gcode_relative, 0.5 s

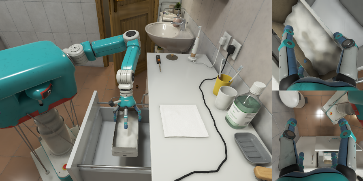R 349 -204 1027, 0 0 -100, 0 100 0, 126, tips 0 -73 123, 72 0 123, 0 72 123, -72 0 123. L 493 275 791, 33 -25 -91, -70 -71 -5, 104, tips 0 59 124, 80 0 120, 0 -59 124, -80 0 119. Camera 883 -46 1402, -55 53 -64, 68 73 2

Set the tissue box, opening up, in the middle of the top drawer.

T2 G91 G1 X4.3 Y2.9 Z-91.5 A0.0 B0.0 C0.0 S90.0
